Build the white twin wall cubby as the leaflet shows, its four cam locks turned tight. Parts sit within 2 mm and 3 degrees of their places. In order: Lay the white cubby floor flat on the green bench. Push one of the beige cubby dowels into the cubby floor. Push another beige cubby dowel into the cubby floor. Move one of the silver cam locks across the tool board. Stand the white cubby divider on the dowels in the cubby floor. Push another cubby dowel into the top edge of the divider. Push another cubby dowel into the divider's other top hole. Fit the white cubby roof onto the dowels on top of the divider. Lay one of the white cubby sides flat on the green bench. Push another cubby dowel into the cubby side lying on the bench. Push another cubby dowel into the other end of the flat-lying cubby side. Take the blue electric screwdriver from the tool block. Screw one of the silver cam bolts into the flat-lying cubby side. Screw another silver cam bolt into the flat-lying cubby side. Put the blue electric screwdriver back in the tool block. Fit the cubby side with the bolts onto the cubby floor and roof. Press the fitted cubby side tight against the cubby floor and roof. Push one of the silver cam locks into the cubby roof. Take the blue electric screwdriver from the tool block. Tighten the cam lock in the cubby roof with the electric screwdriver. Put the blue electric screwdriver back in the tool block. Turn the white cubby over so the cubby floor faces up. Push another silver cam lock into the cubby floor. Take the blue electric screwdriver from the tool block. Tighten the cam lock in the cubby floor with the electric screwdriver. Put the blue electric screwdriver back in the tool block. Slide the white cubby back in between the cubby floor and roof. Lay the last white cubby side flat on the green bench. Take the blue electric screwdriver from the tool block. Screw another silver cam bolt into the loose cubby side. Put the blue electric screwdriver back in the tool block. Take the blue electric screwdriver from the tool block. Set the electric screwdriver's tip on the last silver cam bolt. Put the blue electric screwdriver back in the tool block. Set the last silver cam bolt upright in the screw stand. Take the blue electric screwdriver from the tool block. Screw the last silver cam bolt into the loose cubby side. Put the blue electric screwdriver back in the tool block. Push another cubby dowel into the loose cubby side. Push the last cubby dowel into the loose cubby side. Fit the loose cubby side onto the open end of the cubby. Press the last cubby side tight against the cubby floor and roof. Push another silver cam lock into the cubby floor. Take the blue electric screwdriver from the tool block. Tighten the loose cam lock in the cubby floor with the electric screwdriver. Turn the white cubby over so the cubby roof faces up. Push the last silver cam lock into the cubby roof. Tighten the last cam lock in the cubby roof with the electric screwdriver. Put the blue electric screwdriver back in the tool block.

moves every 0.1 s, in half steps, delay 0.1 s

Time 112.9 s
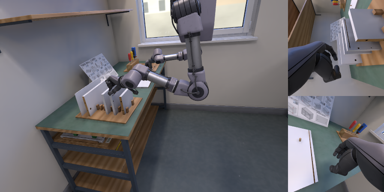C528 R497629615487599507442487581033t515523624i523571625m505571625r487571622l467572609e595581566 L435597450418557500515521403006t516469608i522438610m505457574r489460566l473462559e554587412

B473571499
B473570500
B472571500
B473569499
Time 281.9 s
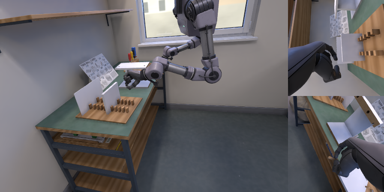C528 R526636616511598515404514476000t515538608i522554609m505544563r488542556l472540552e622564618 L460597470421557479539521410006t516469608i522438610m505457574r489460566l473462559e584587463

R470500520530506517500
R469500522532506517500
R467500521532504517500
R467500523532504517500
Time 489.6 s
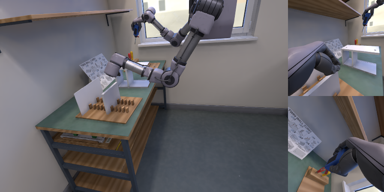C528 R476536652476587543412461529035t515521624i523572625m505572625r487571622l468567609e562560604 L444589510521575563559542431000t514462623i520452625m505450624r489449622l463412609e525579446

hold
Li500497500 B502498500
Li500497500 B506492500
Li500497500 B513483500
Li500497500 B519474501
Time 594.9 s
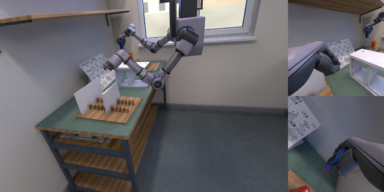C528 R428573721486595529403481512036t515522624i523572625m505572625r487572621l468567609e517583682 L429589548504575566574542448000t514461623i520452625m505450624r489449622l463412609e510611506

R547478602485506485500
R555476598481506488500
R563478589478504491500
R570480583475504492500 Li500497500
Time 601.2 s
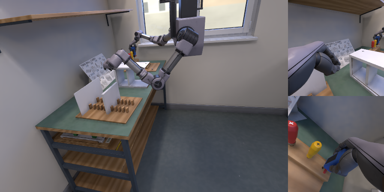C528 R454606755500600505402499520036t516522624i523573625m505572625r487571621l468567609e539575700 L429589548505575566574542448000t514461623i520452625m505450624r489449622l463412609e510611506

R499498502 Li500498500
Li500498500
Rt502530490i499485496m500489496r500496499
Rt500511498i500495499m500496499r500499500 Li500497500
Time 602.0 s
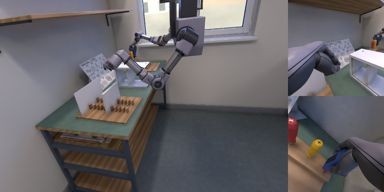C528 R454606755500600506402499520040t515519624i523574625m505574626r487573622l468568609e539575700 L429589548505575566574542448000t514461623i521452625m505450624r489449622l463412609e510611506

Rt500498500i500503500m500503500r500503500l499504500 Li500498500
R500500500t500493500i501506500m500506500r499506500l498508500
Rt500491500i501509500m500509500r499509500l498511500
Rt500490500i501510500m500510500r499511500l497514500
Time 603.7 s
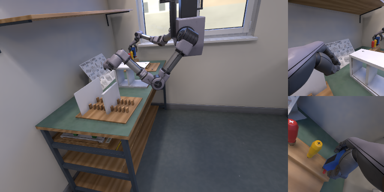C528 R454602755500600506402499520065t515507624i524587625m505587626r486587622l464587610e539573700 L429589548505575566574542448000t514461623i520452625m505450624r489449622l463412609e510611506

R499430502 Li500497500
R500436500 Li500497500
R501446498 Li500498500
R500464500 Li500498500
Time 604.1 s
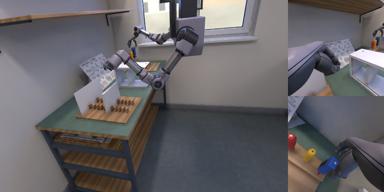C528 R454588755500600506402499520065t515507624i524587625m505587626r486587622l464587610e535569700 L429589548505575566574542448000t514461623i521452625m505450624r489449622l463412609e510611506

R500478500
R500490500 Li500497500
Li500497500
Li500497500
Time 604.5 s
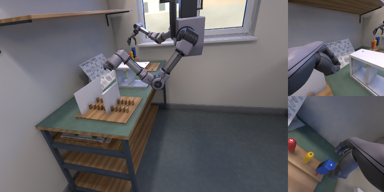C528 R454583755500600506402499520065t515507624i524587625m505587626r486587622l464587610e533567700 L429589548505575566574542448000t514461623i520452625m505450624r489449622l463412609e510611506

Li500498500
Li500498500
hold
Li500497500
Li500497500
Li500497500
Rt500498501i500503501m500501500r500499500 Li500498500
Rt500493501i501509501m500506500r501484496l502493501 Li500498500
Rt500486500i501513500m500513500r503461478l506471495
Rt500484498i501512499m500517500r503458459l510451474 Li500497500
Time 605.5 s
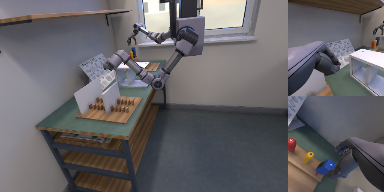C528 R454584755500600506402499520080t515499625i525596626m505593626r487569616l466576610e533567700 L429589548505575566574542448000t514461623i520452625m505450624r489449622l463412609e510611506

Ri501509498m500514499r502470454l507460453 Li500497500
Ri501506498r500489468l503480458 Li500497500
Ri500503499r500498486 Li500498500
Rr500500494 Li500498500
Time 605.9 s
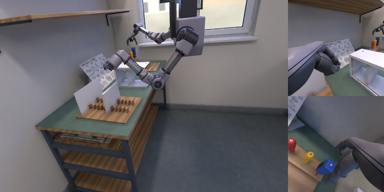C528 R454584755500600506402499520096t515488623i526605624m505606625r489539570l473536563e533567700 L429589548505575566574542448000t514461623i520452625m505450624r489449622l463412609e510611506

Rr500501496l500501497
Rl500501497 Li500497500
Li500497500
Li500497500
Li500497500 B500502500
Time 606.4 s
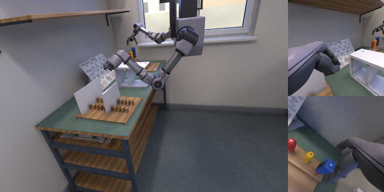C528 R454584755500600506402499520096t515488623i526606624m505606625r489540566l473537560e533567700 L429589548505575566574542448000t514461623i520452625m505450624r489449622l463412609e510611506

Li500498500 B500507499
Li500498500 B501513498
B502519496
B503523496
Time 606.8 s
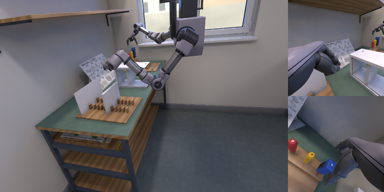C528 R455583752500600506402499521096t515488623i526606624m505607625r489540566l473537560e533567695 L429589545505575566574542447000t514461623i520452625m505450624r489449622l463412609e509611501

B503528495
Li500497500 B504534494
Li500497500 B504540493
Li500497500 B505544492
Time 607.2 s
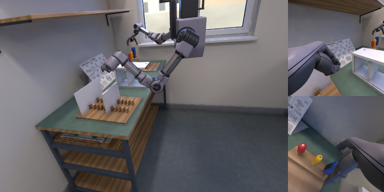C528 R456583742500600506402499522096t515488623i526606624m505607625r489540566l473537560e533567682 L426589535506575566573542446000t514461623i520452625m505450624r489449622l463412609e506611488

Li500498500 B505547491
Li500498500 B506552490
R500500500 B506557490
B507559490
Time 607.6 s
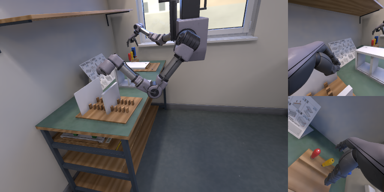C528 R458583724501600506403499525096t515488623i526606624m505607625r489540566l473537560e533567661 L423589518508575566572542444000t514461623i520452625m505450624r489449622l463412609e500611469

Li500497500 B507562489
Li500497500 B508566488
Li500497500 B508567488
Li500497500 B508570487
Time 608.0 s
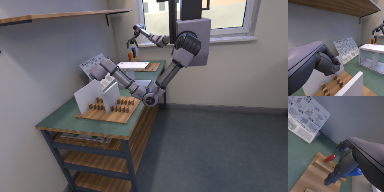C528 R458584700501600506404499528096t515488623i526606624m505607625r489540566l473537560e532567635 L417589496510575565570542442000t514461623i520452625m505450624r489449622l463412609e493611443

Li500498500 B508571487
Li500498500 B508572487
B509575486
B509576486
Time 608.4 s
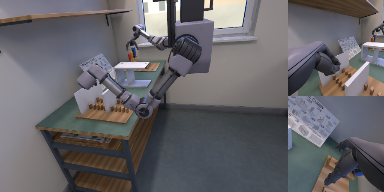C528 R459583674501600506405499532096t515488623i526606624m505607625r489540566l473537560e530567605 L409589472513575565567542439000t514461623i520452625m505450624r489449622l463412609e483611416

Li500497500 B509574486
Li500497500 B509574487
Li500497500 B509575486
Li500498500 B508573487
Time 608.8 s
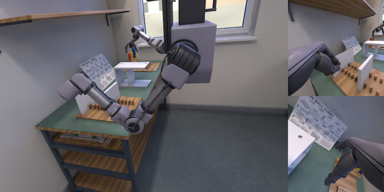C528 R459583647501600506407499536096t515488623i526606624m505607625r489540566l473537560e527567575 L401589447515575565565542436000t514461623i521452625m505450624r489449622l463412609e472611388

Li500498500 B508570487
B508570487
B508568488
Li500497500 B507564489
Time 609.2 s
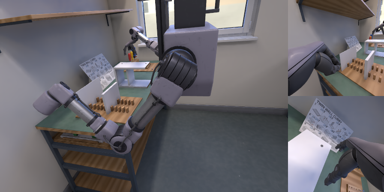C528 R457583621501600506408499539096t515488623i526606624m505607625r489540566l473537560e523567547 L391589423518575564562542434000t514461623i520452625m505450624r489449622l463412609e460611362

Li500497500 B507562489
Li500497500 B507559489
Li500498500 B506555490
Li500498500 B505551491
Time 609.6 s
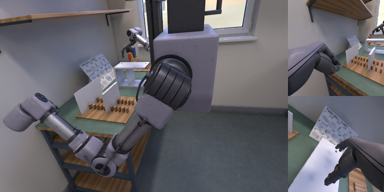C528 R455584598501600505409499542096t515488623i526606624m505607625r489540566l473537560e518568524 L382589403520575563560542432000t514461623i520452625m505450624r489449622l463412609e450611340

B505547491
Li500497500 B505542492
Li500497500 B504536493
Li500497500 B503532494
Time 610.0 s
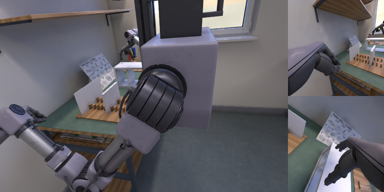C528 R453584582502600505410499545096t515488623i526606624m505607625r489540566l473537560e515568506 L376589388521575563558542430000t514461623i520452625m505450624r489449622l463412609e442611325

Li500498500 B503527495
Li500498500 B503522496
B502517497
Li500497500 B501511498
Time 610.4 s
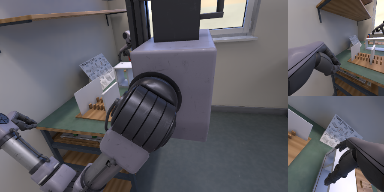C528 R451584573502600505411499546096t515488623i526606624m505607625r489540566l473537560e512568497 L371589380522575562557542429000t514461623i520452625m505450624r489449622l463412609e438611317

Li500497500 B500506499
Li500497500
Li500497500
Li500498500
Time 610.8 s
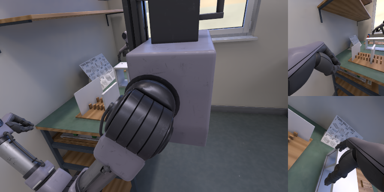C528 R451584571502600505411499546096t515488623i526606624m505607625r489540566l473537560e512568496 L371589378522575562557542429000t514461623i521452625m505450624r489449622l463412609e437611316

Li500498500
hold
hold
hold
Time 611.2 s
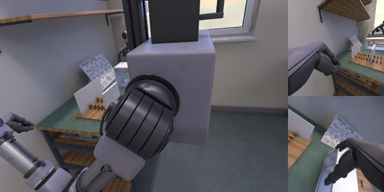C528 R451584571502600505411499546096t515488623i526606624m505607625r489540566l473537560e512567496 L371589379522575562557542429000t514461623i520452625m505450624r489449622l463412609e437611316

Li500497500
Li500497500
Rt500505501i500497501m500498500 Li500497500
R477504482500498500500t500509501i499493501m500495500 Li500498500
R444508457498496499500t500511501i499490501m500492500 Li500498500
R423512440497496501500t500511500i499489500m500490500
R418512436497496501500t500511500i499489500m500489500 Li500497500
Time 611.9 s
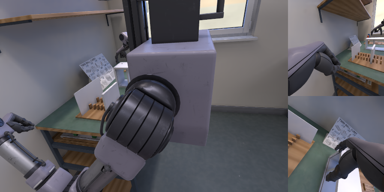C528 R441585563501600504410499544082t515500624i525595626m505599625r489540566l473537560e507572494 L371589379522575562557542429000t514461623i520452625m505450624r489449622l463412609e437611316

R420514437498494499500t500511500i499489500m500489500 Li500497500
R419512439497494501500t500511500i499489500m500489500 Li500497500
R419512439499496502500t500512500i499489500m500489500 Li500498500
R421512439499496502500t500512500i499489500m500489500 Li500498500
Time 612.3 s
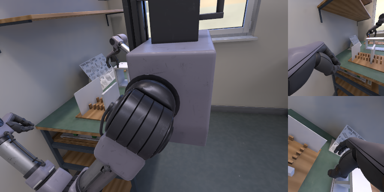C528 R424588550501600503409499541055t515513624i524581625m505585625r489540566l473537560e495578488 L371589379522575562557542429000t514461623i520452625m505450624r489449622l463412609e437611316

R420512437498494499500t500510500i499489500m500489500
R421512439498494499500t500509500i499489500m500488500 Li500497500
R418512438497494501500t500509500i499494500m500489500 Li500497500
R419512439497496501500t500504500i499494500m500490500 Li500497500
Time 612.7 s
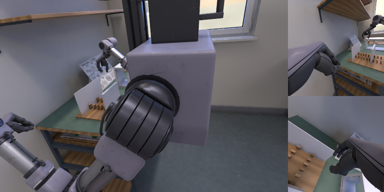C528 R407590536500600502407500537030t515525624i522568626m505571625r489540566l473537560e481581479 L371589379522575562557542429000t514461623i520452625m505450624r489449622l463412609e437611316

R421512439497496501500t500503500m500496500 Li500498500
R421512439499494502500t500500499i500498500m500500501 Li500498500
R425512441500494500500t501512497i499493498m500496498r500500498l500501499
R433510447498496499500t500501500i500499500m500498500r500499500l500501500 Li500497500
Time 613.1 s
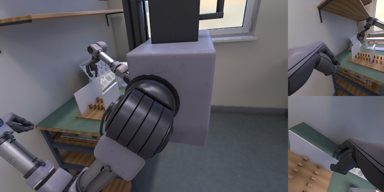C528 R391593523500600501406500534021t515529623i522564625m505566625r489540566l473537559e468580468 L371589379522575562557542429000t514461623i520452625m505450624r489449622l463412609e437611316

R451508462t500502500i500497499m500497499r500499500 Li500497500
R471504477500498500500t501510497i500494498m500494498r500500498l500500498 Li500497500
R487502490t500498501i500502501m500500501r500501500l500499500 Li500498500
Ri500504501m500502501 Li500498500
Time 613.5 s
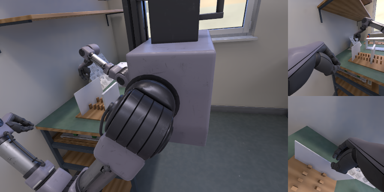C528 R383594517500600500405500532008t516537622i522559624m505561623r489540564l473538558e463578463 L371589379522575562557542429000t514461623i520452625m505450624r489449622l463412609e437611316

Rr500500502
Rl500500501 Li500497500
Li500497500
Li500497500
Li500498500
Li500498500
hold
R497520501 Li500497500
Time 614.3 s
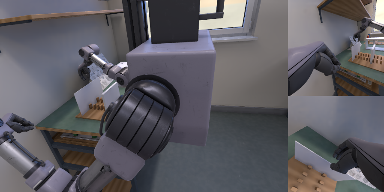C528 R383594517500600500405500532020t515529624i522565625m505565625r489540566l473537560e463578463 L371589379522575562557542429000t514461623i520452625m505450624r489449622l463412609e437611316

R494548504499500497500 Li500497500
R495562502 Li500497500
R497558501 Li500498500
R499552502500500500500 Li500498500
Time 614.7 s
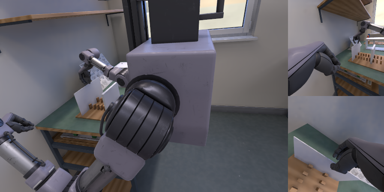C528 R382604517502600500405502532020t515529624i522565625m505565625r489540566l473537560e464581462 L371589379522575562557542429000t514461623i521452625m505450624r489449622l463412609e437611316

R500550500
R500536500 Li500497500
R500516500 Li500497500
Li500497500
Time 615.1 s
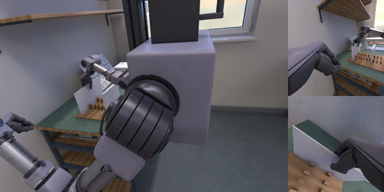C528 R382613517502600499405502532020t515529624i522565625m505565625r489540566l473537560e465584462 L371589379522575562557542429000t514461623i520452625m505450624r489449622l463412609e437611316

Li500497500
Rt500501500 Li500498500
Rt500505500i500496500m500496500 Li500498500
Rt500506500i500495500m500495500
hold
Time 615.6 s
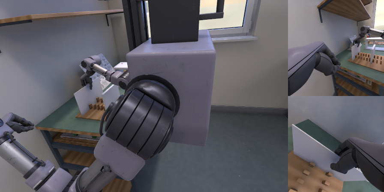C528 R382613517502600500405502532016t515532624i522563625m505563625r489540566l473537560e465584462 L371589379522575562557542429000t514461623i520452625m505450624r489449622l463412609e437611316

Rt500505500i500495500m500495500
Rt500504500i500495500m500495500 Li500497500
Rt500504500i500495500m500495500 Li500497500
Rt500505500i499495500m500495500 Li500497500
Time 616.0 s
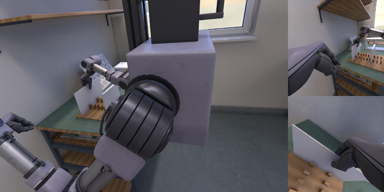C528 R382613517502600500405502532004t515538625i521557625m505557625r489540566l473537560e465584462 L371589379522575562557542429000t514461623i520452625m505450624r489449622l463412609e437611316

Rt500505500i499495500m500495500 Li500498500
Rt501509497i500495498m500496498r500500499l500500499 Li500498500
Rt503524489i499489495m500490494r500500497l500500498
Rt505536479i499483491m500484489l500500497 Li500497500
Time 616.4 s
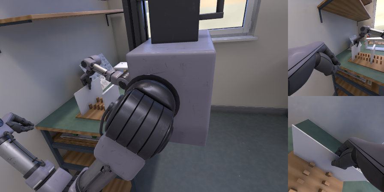C528 R382613517502600500405502532000t515540625i521554626m505554626r489540566l473537559e465584462 L371589379522575562557542429000t514461623i520452625m505450624r489449622l463412609e437611316

Rt505537478i499481490m500483489r500500497 Li500497500
Rt506537479i498480490m500481489r500500497l500500497 Li500497500
Rt506536479 Li500498500
Rr500500497l500500498 Li500498500
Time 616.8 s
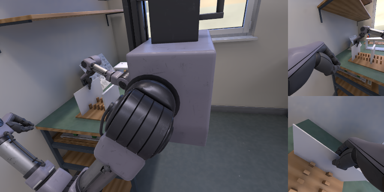C528 R382613517502600499405502532000t515542624i521553625m505553625r489540562l473537556e465584462 L371589379522575562557542429000t514461623i521452625m505450624r489449622l463412609e437611316

R500492500r500500497l500500498
R500480500 Li500497500
R500466500r500501497l500501498 Li500497500
R499454502 Li500497500
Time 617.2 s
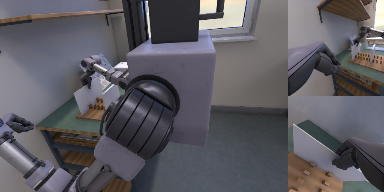C528 R382610517502600500405502532000t515542624i521553625m505553625r489540558l473537554e464583462 L371589378522575562557542429000t514461623i520452625m505450624r489449622l463412609e437611316

R499450502 Li500498500
R500448500t507536479r500501499l500501499 Li500498500
R500458500
R500474500 Li500497500
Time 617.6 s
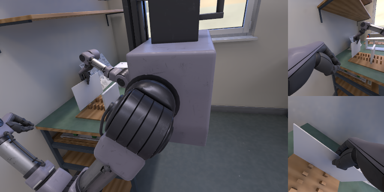C528 R382600517502600500405502532000t515542624i521554625m505553625r488541556l473539552e463578463 L371589379522575562557542429000t514461623i520452625m505450624r489449622l463412609e437611316

R500488500r500501499l500501499 Li500497500
Li500497500
Li500498500
Li500498500
